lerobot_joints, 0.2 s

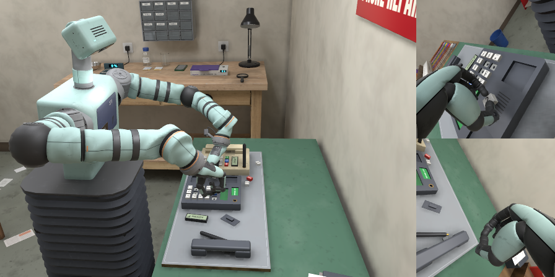R joints 105 99 -102 108 118 -49 15, 496 -360 215, 0 0 -100, 91 42 0, 0, tips 14 34 90, 17 43 91, 6 37 57. L joints 73 35 -66 84 124 -75 -32, 464 -7 59, 0 0 -100, 30 95 0, 4, tips 15 -26 90, 15 -49 91, 6 -36 54. Torso joints 259. Base. Camera 578 -1141 756, -10 90 -43, 99 10 -3
{"right_j1.pos": 105.3, "right_j2.pos": 99.1, "right_j3.pos": -101.7, "right_j4.pos": 108.1, "right_j5.pos": 117.6, "right_j6.pos": -49.3, "right_j7.pos": 14.8, "right_grip.pos": 0, "right_thumb_x.pos": 14.2, "right_thumb_y.pos": 33.5, "right_thumb_z.pos": 89.7, "right_index_x.pos": 16.7, "right_index_y.pos": 42.8, "right_index_z.pos": 90.8, "right_middle_x.pos": 5.7, "right_middle_y.pos": 37.0, "right_middle_z.pos": 56.9, "left_j1.pos": 72.9, "left_j2.pos": 34.6, "left_j3.pos": -65.6, "left_j4.pos": 83.9, "left_j5.pos": 123.7, "left_j6.pos": -75.2, "left_j7.pos": -32.3, "left_grip.pos": 5, "left_thumb_x.pos": 14.7, "left_thumb_y.pos": -25.6, "left_thumb_z.pos": 90.4, "left_index_x.pos": 15.2, "left_index_y.pos": -49.0, "left_index_z.pos": 91.4, "left_middle_x.pos": 5.7, "left_middle_y.pos": -36.3, "left_middle_z.pos": 54.2, "t1.pos": 258.9, "forward.pos": 0.0, "left.pos": 0.0, "turn_left.pos": 0.0}

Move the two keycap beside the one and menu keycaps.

{"right_j1.pos": 105.3, "right_j2.pos": 99.1, "right_j3.pos": -101.7, "right_j4.pos": 108.2, "right_j5.pos": 117.6, "right_j6.pos": -49.3, "right_j7.pos": 14.8, "right_grip.pos": 0, "right_thumb_x.pos": 14.7, "right_thumb_y.pos": 35.1, "right_thumb_z.pos": 88.8, "right_index_x.pos": 16.9, "right_index_y.pos": 40.7, "right_index_z.pos": 89.9, "right_middle_x.pos": 5.7, "right_middle_y.pos": 36.5, "right_middle_z.pos": 56.2, "left_j1.pos": 73.2, "left_j2.pos": 35.1, "left_j3.pos": -66.0, "left_j4.pos": 85.4, "left_j5.pos": 121.6, "left_j6.pos": -73.0, "left_j7.pos": -28.9, "left_grip.pos": 0, "left_thumb_x.pos": 15.4, "left_thumb_y.pos": -32.4, "left_thumb_z.pos": 87.3, "left_index_x.pos": 16.3, "left_index_y.pos": -42.9, "left_index_z.pos": 88.3, "left_middle_x.pos": 5.7, "left_middle_y.pos": -37.3, "left_middle_z.pos": 53.4, "t1.pos": 258.9, "forward.pos": 0.2, "left.pos": 0.1, "turn_left.pos": 0.0}
